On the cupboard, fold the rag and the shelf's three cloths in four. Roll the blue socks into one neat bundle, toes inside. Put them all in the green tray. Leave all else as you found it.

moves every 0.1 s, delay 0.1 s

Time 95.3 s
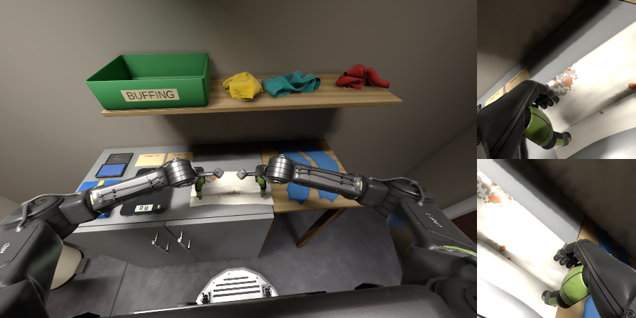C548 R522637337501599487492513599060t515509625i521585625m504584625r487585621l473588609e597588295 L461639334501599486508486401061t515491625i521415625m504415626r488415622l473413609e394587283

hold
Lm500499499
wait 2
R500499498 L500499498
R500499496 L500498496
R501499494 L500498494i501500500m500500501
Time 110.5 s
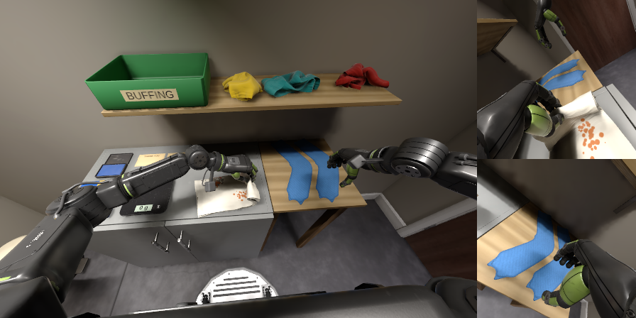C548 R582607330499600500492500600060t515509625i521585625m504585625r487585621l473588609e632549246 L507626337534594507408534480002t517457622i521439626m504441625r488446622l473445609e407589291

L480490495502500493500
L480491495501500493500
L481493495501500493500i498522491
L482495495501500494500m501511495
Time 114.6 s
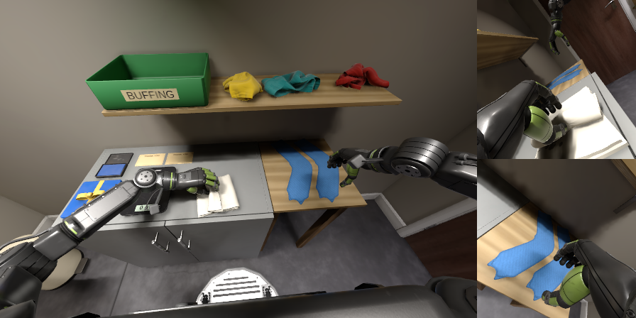C548 R583607330499600500492500600060t515509625i521585625m504585625r487585621l473588609e632549246 L473633330554584512419555482026t515475624i521434625m504433625r488434622l473432609e386597262

L502498499496500516500t500505500i500494500m500494500r500494500l500494500
L503498500496500517500e500478523
L504497500497500517500t500505500i500495500m500495500r500495500l500495500
L503498500497500517500m500497500
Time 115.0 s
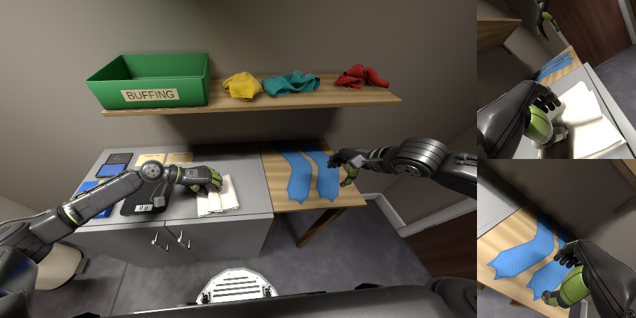C548 R583607330499600500492500600060t515509625i521585625m504585625r487585621l473588609e632549246 L474633329534594507408534480037t515479624i521427625m504427625r488426622l472424609e385588271

L503499500496500516500t500505500i500495500m500495500r500495500l500495500
L503499500497499514500
L503501499497499513500t501505500i500495500m500495500r500495500l500495500
L504502499497500513500
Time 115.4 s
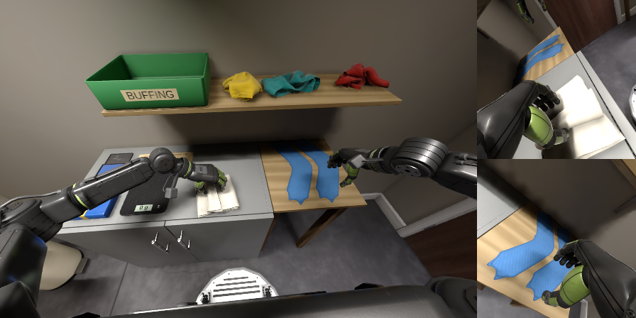C548 R583607330499600500492500600060t515509625i521585625m504585625r487585621l473588609e632549246 L474633330507600501403507478049t514485624i521421625m504421625r487420622l472418609e389583280

L504503499498500512500t500505500i500496500m500496500r500496500l500496500
L503504499499500510500
L501503499499500506500
L500500498499500503500
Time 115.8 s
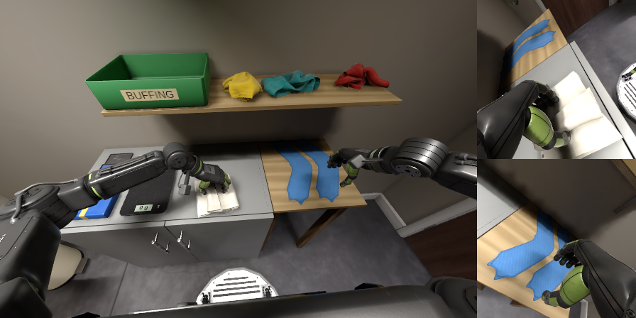C548 R583607330499600500492500600060t515509625i521585625m504585625r487585621l473588609e632549246 L476635329489599498403489478059t515490624i521416625m504416625r487416622l472413609e395581287

hold
hold
hold
L498500499
L496501498
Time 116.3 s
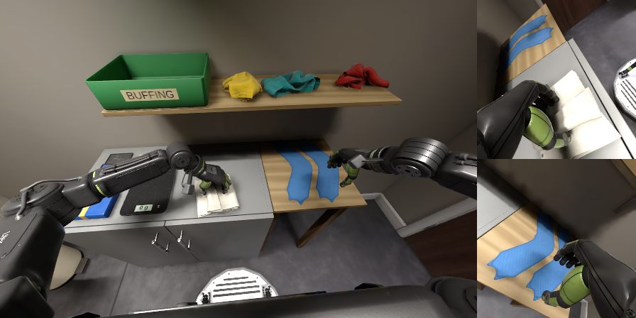C548 R583607330499600500492500600060t515509625i521585625m504585625r487585621l473588609e632549246 L476635329486599497403486478060t515491624i521416625m504416625r487415622l472413609e396581288

L493501497
L490500497
L489500497
L489500497
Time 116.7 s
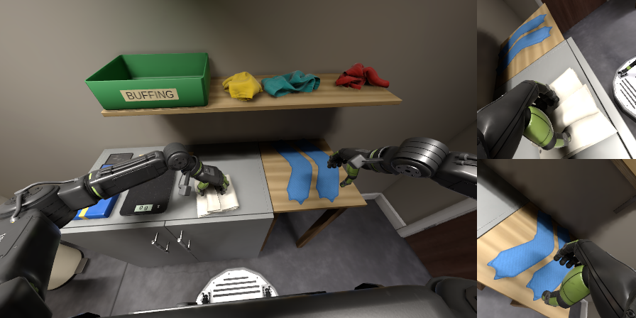C548 R583607330499600500492500600060t515509625i521585625m504585625r487585621l473588609e632549246 L473636328486599497403486478060t515491624i521416625m504416625r487415622l472413609e394581286

L488500497
L488499497
L487499497
L486500496
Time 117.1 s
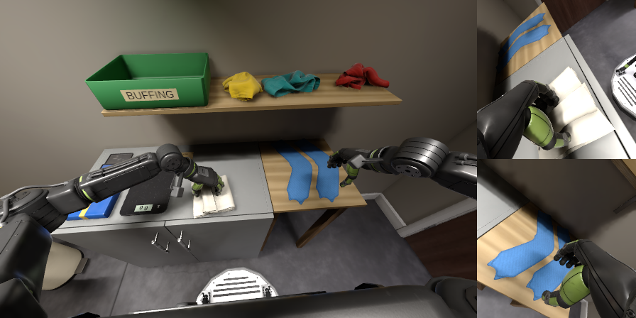C548 R583607330499600500492500600060t515509625i521585625m504585625r487585621l473588609e632549246 L468636327486599497403486478061t515491624i521416625m504415625r487415622l472413609e390580283

L485500496
L486499496
L487499496
L489499497
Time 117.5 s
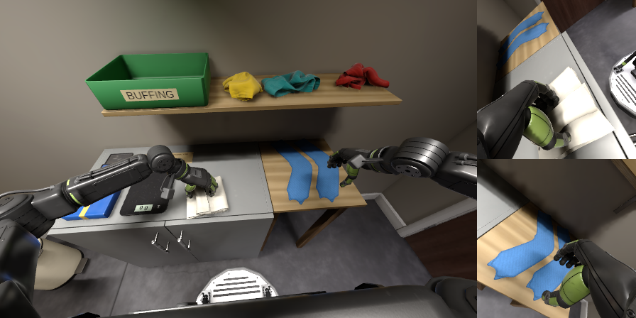C548 R583607330499600500492500600060t515509625i521585625m504585625r487585621l473588609e632549246 L463636326486599497403486478061t515491624i521416625m504415625r487415622l472413609e387579280

L492499498
L495499498
hold
L498500499
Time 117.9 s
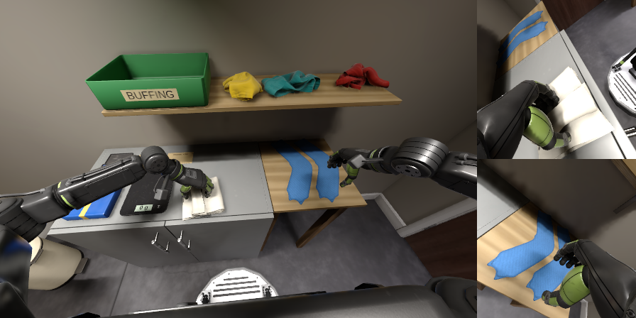C548 R583607330499600500492500600060t515509625i521585625m504585625r487585621l473588609e632549246 L459636325486599497403486478061t515491624i521416625m504415625r487415622l472413609e385579277

hold
L499499499
hold
hold
R496499498501499500500t500501500i500498500r500498500l500497500
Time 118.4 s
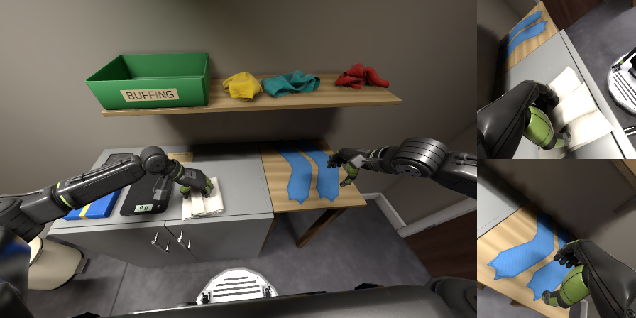C548 R583607330499600500492500600060t515509625i521585625m504585625r487585621l473588609e632549246 L459636325486599497403486478061t515491624i521416625m504415625r487415622l472413609e384579277

R492500498501498500500t500507500i499495500m500498500r500495500l500495500 L499498499
R487501497502496500500t500505500i500495500m500495500r500496500 L499497499
R482502497503494500500t501509499i500495500m500497500r500495500l500495500 L499496499
R476503496503493501500t500503500i500496500m500496500l500497500
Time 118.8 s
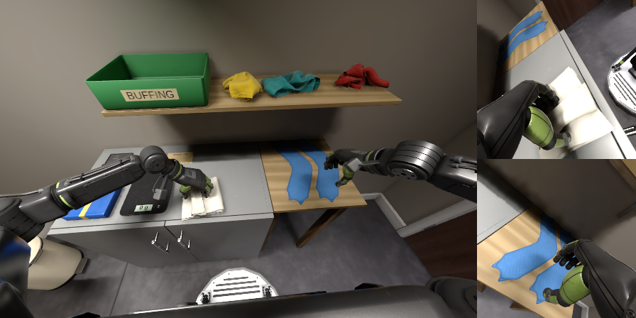C548 R579607330499600502488497599051t515514624i521580625m504581625r487581621l473583609e632550247 L459636325486599497403486478061t515491624i521416625m504415625r487415622l472413609e384578277

R472503496504492501500t500506500i500496500r500495500l500495500 L499498499
R468504495505490501500t501516497i500490499m500494499l500497500
R465505494505489502500t500503500i500496500m500495500r500495500l500495500
R462505494505489502500i500498500m500495500r500497500l500497500 L500499499
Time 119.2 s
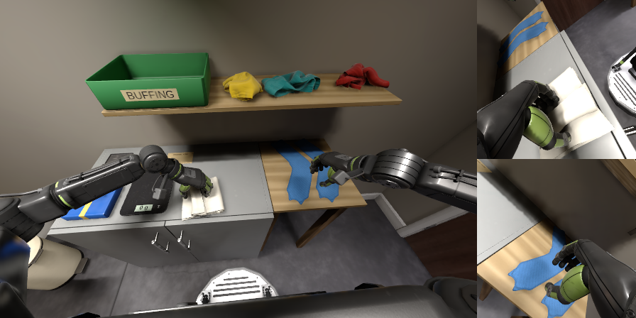C548 R566610329497600508474491596032t516527623i521572625m504576625r487575621l472577609e632553251 L459635325486599497403486478061t515491624i521416625m504415625r487415622l472413609e384578277

R460505494506488502500t499497502i500498501m500496501r500495500l500496500
R460506494506487502500m500495500r500497500l500497500
R460507494506487502500t500508499i500497500m500498500r500495500l500495500e492517522
R460506495505487503500t500503500i500497500m500496500r500497500
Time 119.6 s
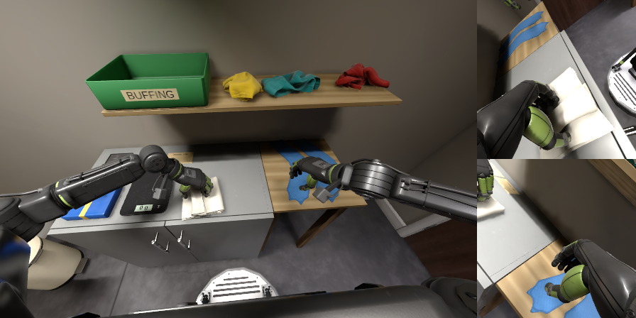C548 R548613327492598516457482589031t515524625i521570626m504570625r488570621l472572609e630560259 L459635325486599497403486478061t515491624i521416625m504415625r487415622l472413609e384578277

R460506495505487503500t500508498i500495499m500498499r500496500l500495500
R463507495505487503500t500502500i500496500m500496500r500497500l500497500
R465506495505487503500t501508498i500496499m500498499
R465506496505487503500t502517495i500491498m500495499
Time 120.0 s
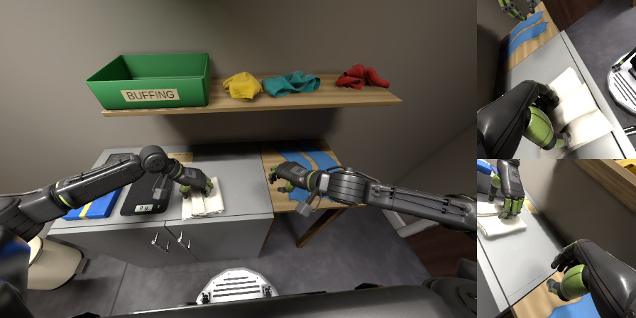C548 R531616326484597521441474577020t515531624i521565625m504567625r488565621l472567609e625569269 L459635325486599497403486478061t515491624i521416625m504415625r487415622l472413609e384578277

R464506497505487504500t499500500i500499500m500499500r500497500l500497500
R462507499505486506500t500505499i500496499m500497500
R460508501505484507500t499493503i500503501m500501501
R459507502505484508500t501507498i500496499m500498499
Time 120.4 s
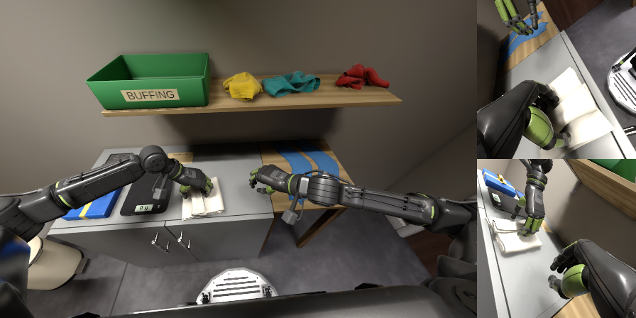C548 R514620326473593523429464560008t516539622i521560624m504564625r488563621l472564609e619578276 L459635325486599497403486478061t515491624i521416625m504415625r487415622l472413609e384578277

R459507503505484508500t499497502i500500501m500497501r500497500l500497500
R460508503504484508500i500499501m500496501e478506525
R463508503504484508500t499495502i500500501m500496501
R466508504504485508500t500504499i500498499m500499499
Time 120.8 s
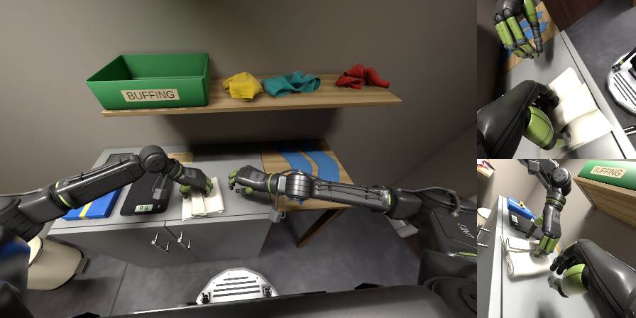C548 R497623327459589521421454541008t515537624i521560625m504561625r488560621l472562609e609584286 L459635325486599497403486478061t515491624i521416625m504415625r487415622l472413609e385578277

R469509504503487507500t501512496i500494498m500498498r500497500l500497500
R475508503502490505500t500502500i500499500m500499500 L499499499
R480508502501492504500t501508497i499496499m500496499
R485509501501493503500t502516492i499491496m501494498 L498498498
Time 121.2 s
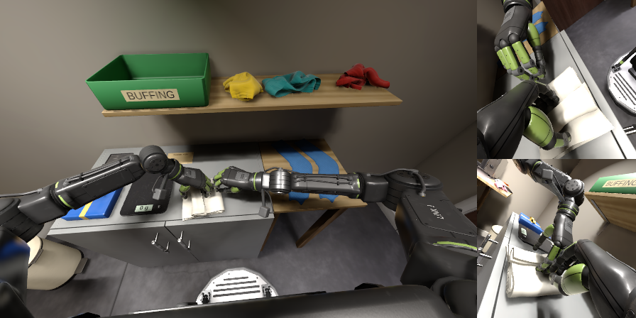C548 R482628329446583515420444521000t515542623i521556624m504558625r488557621l472559609e599582298 L459635325486599497403486478061t515491624i521416625m504415625r487415622l472413609e385578277

R489509501501495502500t500495502i500500501m500498501 L497498498
R492508500500497501500t500494502i500502501m500504502 L499498498
R494507499500498500500t500496502m500505502 L501498499m500497500
R496505499500499500500t500496502i500500501m500504503 Lm500494500
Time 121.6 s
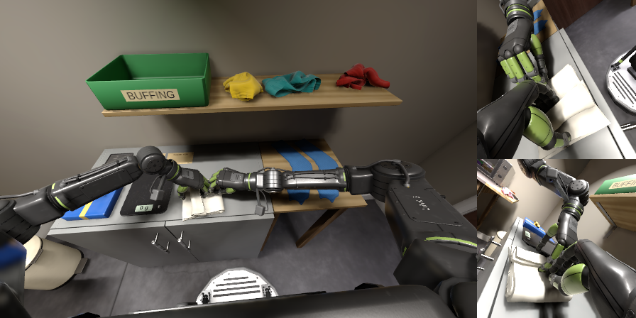C548 R477631330442581512421441515000t515541623i521556625m504552623r488557621l472558609e592579303 L457636325486599496404485478058t515491624i521416625m504420625r487415622l472413609e384578276

Rm500505504 Lm500493500
Rt500498501m499507504 L505495499m501492500
Lm501491500
Rm499509504 Lm501490499
R498502498m500510504 Lm501490499
R498504498m500511504 Lm501490499
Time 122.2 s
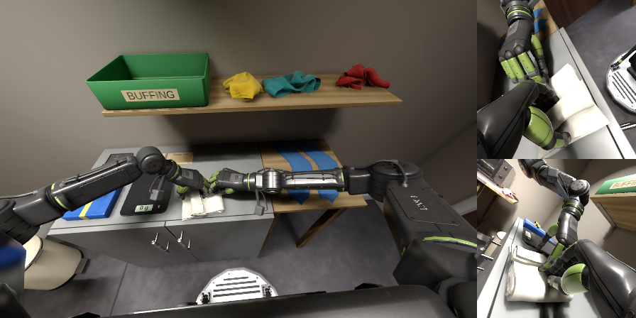C548 R477632330442580512421440515001t515538625i521556626m504551624r488557621l472558609e592580304 L456636325485599496404485477059t515491624i521416625m504418625r487415622l472413609e384578276

R498505498 Lm501489499
R500498499500500500500m499512504 L501499499500500500500
Lm501488499
Rm499511504
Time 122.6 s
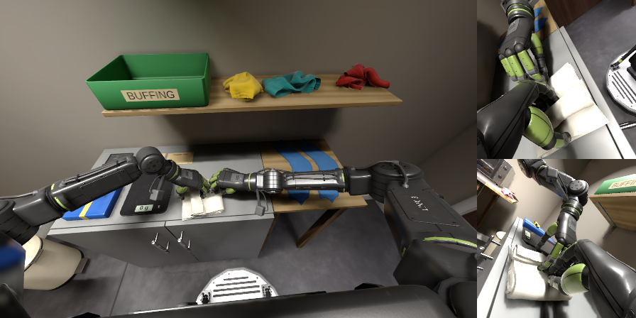C548 R478631330441580512422440515003t515538625i521556626m504555625r488557621l472558609e592580303 L456637324485599495404484476062t515491624i521415625m504413625r487415622l472413609e383578275

Lm501494500
Li500500501
Rm500509503 Lm501496500
L503497499
Rm500508503 L501497498m501497500
L499498498
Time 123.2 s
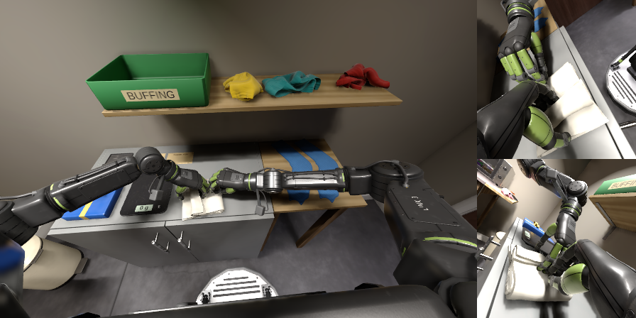C548 R477631330441580512421440515003t515538625i521556626m504557626r488557621l472558609e592580303 L455637325485599495404485476063t515491624i521415626m504412625r487415622l472413609e383578275

Rm500506502 L496498497m500498499
Rm500504501 L492498496i500500499m500499499
Rm500501500 L489499496m500501500
Rm500496499 L487499496m500503500
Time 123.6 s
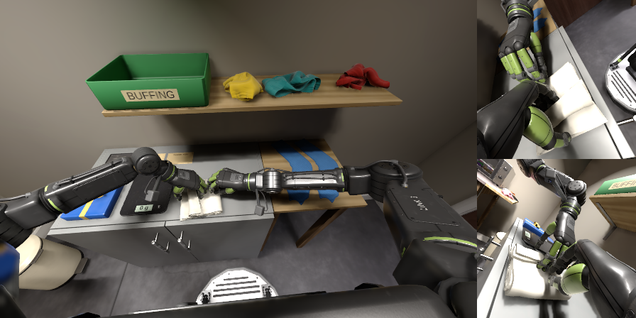C548 R477631330441580512421440515006t515538625i521556626m504563628r488557621l472558609e592580303 L453636324486599496404485477064t515491624i521415626m504410625r487415622l472413609e382577273

Rm500494498 L487499496m500504500
Rm500495498 L488499497
L489499497
L491499497
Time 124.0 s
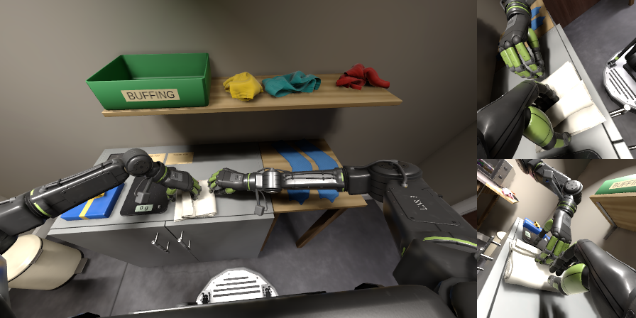C548 R477632330442580512421440515004t515538625i521556626m504558626r488557621l472558609e592580304 L448636323485599496404485477062t515491624i521415625m504414625r487415622l472413609e379576269

Rm500499500 L494499498
L497499499
hold
L500499499
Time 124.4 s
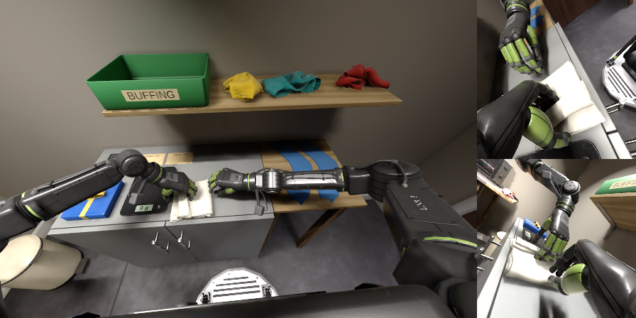C548 R477632330442580512421440515003t515538625i521556626m504556626r488557621l472558609e592580304 L444636322486599496404485477062t515491624i521415625m504414625r487415622l472413609e377575268

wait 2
R499499498 L500499499
R496500497500500501500 L500498499
R492500496500500502500 L499497499
R490500495500499503500 L499497499
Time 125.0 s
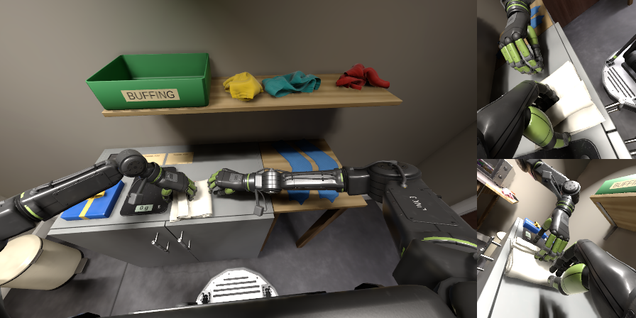C548 R476632330441580512421440515003t515538625i521556626m504556626r488557621l472558609e591581303 L444636322485599496404485477062t515491624i521415625m504414625r487415622l472413609e377575267

R489501494501499503500
R490501495501500503500
R492500496500500502500
R495500497
